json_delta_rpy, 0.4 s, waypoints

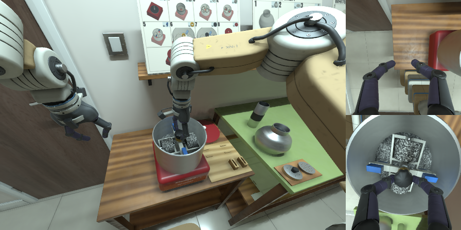R 430 -130 252, 0 0 -100, 99 16 0, 31, tips 0 -24 146, 0 24 146. L 420 164 325, 24 2 -97, 3 -100 -2, 35, tips 0 26 146, 0 -26 147. Base. Head -14 38. Camera 112 -20 615, 76 -19 -62, -24 -97 0

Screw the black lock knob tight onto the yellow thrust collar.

{"right": {"position": {"x": 0.2, "y": -0.3, "z": 1.0}, "rotation": {"roll": 0.0, "pitch": 0.1, "yaw": 1.0}, "grip": 0.15, "thumb": {"thumb_x": 0.0, "thumb_y": -1.1, "thumb_z": 0.0}, "index": {"index_x": 0.0, "index_y": 0.9, "index_z": 0.0}}, "left": {"position": {"x": -0.1, "y": 0.1, "z": 0.0}, "rotation": {"roll": 0.1, "pitch": 0.0, "yaw": 0.0}, "grip": 0.29, "index": {"index_x": 0.0, "index_y": -0.4, "index_z": 0.1}}, "head": {"pan": 0.1, "tilt": 0.0}}
